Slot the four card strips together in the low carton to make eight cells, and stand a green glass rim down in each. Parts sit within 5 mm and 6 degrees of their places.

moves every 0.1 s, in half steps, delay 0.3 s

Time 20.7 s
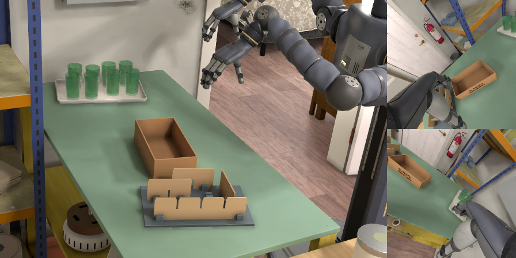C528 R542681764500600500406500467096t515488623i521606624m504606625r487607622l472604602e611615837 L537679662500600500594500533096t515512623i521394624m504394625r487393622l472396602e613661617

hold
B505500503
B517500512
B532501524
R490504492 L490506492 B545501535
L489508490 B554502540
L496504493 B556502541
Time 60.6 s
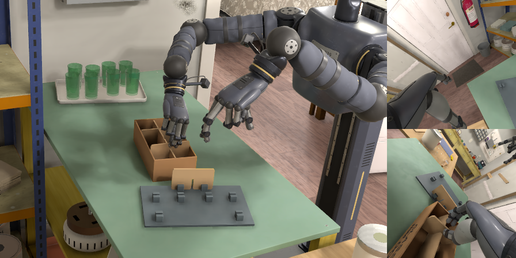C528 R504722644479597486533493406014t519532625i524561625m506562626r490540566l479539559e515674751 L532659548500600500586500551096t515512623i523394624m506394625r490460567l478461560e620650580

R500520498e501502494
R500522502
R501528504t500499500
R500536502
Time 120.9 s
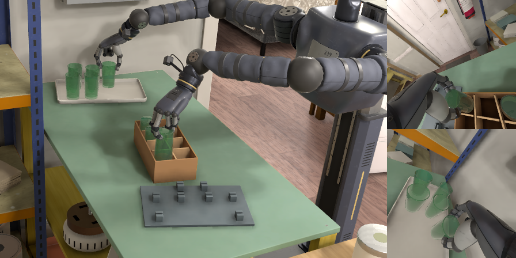C528 R440726787500600500402500518046t515516624i524577626m506577625r490540564l479539558e539666810 L497712634500600501567500574040t515484624i524429625m506428625r490458556l478458551e584650612

R500404500r500500497l500500498 L502540500
R502396493498500499500 L502520500
R506406484493500496500r500501497l500501498
R511430468484502492500 Lt500492499i500504499m500504499
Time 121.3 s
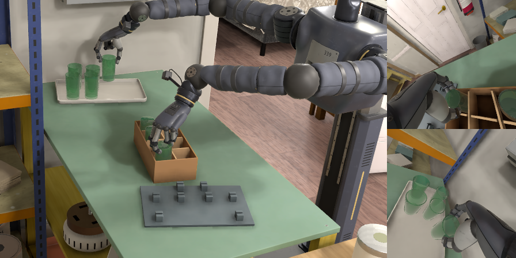C528 R440715787500600500402500518045t515516624i524576626m507576625r490540561l479540555e540664811 L498724635500600501567499574040t515484624i524429625m506428625r490458556l478458551e583656613

R517458451474504488500e489488490 L500500500t500501500i500501500m500501500
R519478436469506485500r499501498l500501498e490490492 Lt500502500i500498500m500498500
R522486429467506483500 Lt500502500i500497500m500497500
R523488428465506484500 L500484500t500503500i500496500m500496500
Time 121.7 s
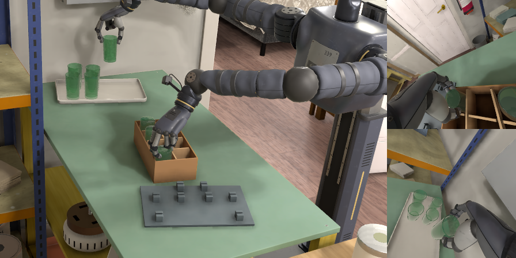C528 R442698784503600494402504519045t515516624i524576626m507576625r491541558l479540553e539662810 L498726635500600501567500574040t515484624i524429625m506428625r490458556l478458551e583656613

R526488430465506482500r500502499 L500456500t500506500i500490500m500492500r500501502l500501501
R526490430465506482500 L499442504506500501500t500503500i500492500r500503503l501503503
R525490428465506484500 L495444512517498504500t501500500m500495500r500502506l501502505
R525490428463506484500 L490454519528496505500t500498500r500501504
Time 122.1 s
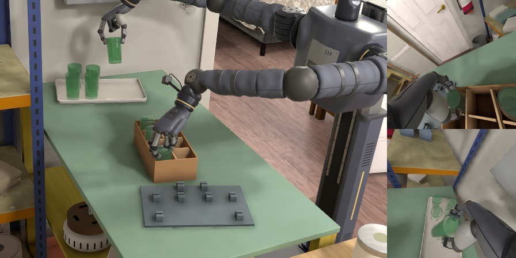C528 R447694766515593467405522520045t515516624i524576626m507576625r490542556l478541551e537661808 L497723635500600501567499574048t515488624i524425625m506424625r490458556l478458551e583654613

R525490428463506482500 L487466524536496505500r500500503l500500502
R523490428465506482500 L485474524539494507500r500500502l500499503
R523492428465506484500 L486476526539494507500r500500502
R525492428465508484500 L486474528539496507500r500500502e507508488
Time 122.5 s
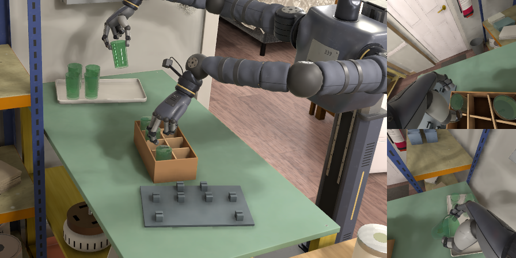C528 R453691750524579443409539516045t515516624i524576626m507576625r490543556l478541551e536662807 L496712638497599516566490575056t515489624i524418625m506418625r490460562l479461555e585652610

R525490428465508484500e503504503 L486474526539496507500r500500502l500500501
R527490427463506484500e500500502 L486474526539494507500r500500502
R525490428463506484500 L488476528539494507500l500501501
R525494428465506482500 L488476528539494509500
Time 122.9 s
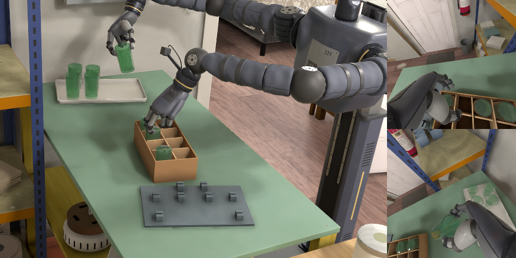C528 R459689733529558424416553509045t515516624i524576626m507576625r490543556l478541551e536664807 L492706645491590543564472572055t515488624i524418625m506418625r490460564l478460558e586655607

R527494425465506482500 L486478526539494509500
R527494425465506484500 L486478528539496507500l501500501
R527494425465506484500 L486478528539496507500
R525494434468506485500t503521496i498488498 L487478530539496507500
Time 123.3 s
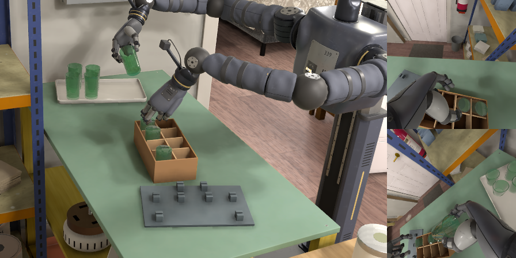C528 R464686717531532410424565497045t515516624i524576626m507576625r490543556l478541551e535666806 L489701652484573566563456564055t515488624i524418625m506418625r490460566l478461559e588660605

R520494448474504488500 L487478530539494507500
R513496468484502492500 L487478530539494507500e500528502
R505498486 L487478530539494507500e504528501
L485478531539494509500
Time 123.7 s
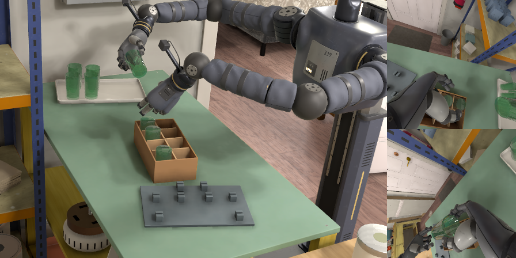C528 R469684703529508405430570485045t515516624i524576626m507576625r490543556l478541551e535668805 L486696658479554582564444553055t515488624i524418625m506418625r490460566l479461560e588665605

L485480532539496509500
L487480532537496507500
L487480532537494507500
L490482525530496505500
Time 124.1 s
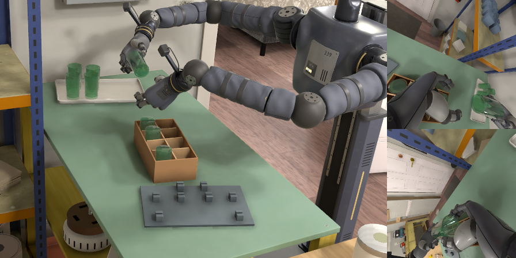C528 R471683699528500404433571480045t516516625i524576626m507576625r490543556l478541551e534670804 L482689666473523593565433536055t515488624i524418625m506418625r490460566l479461560e588674606

L494490516519498503500
L498494507509498502500
hold
hold
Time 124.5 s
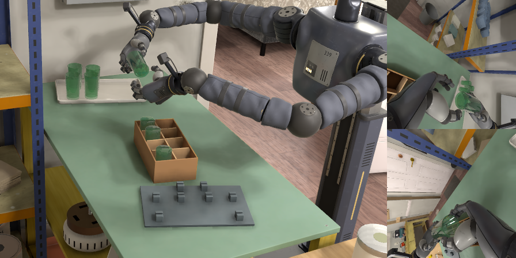C528 R471683699528500404433571480045t516516625i524576626m507576625r490543556l478541551e534670804 L480685672469501595567429522055t515488624i524418625m506418625r490460566l479461560e588680609

hold
hold
hold
L497500511
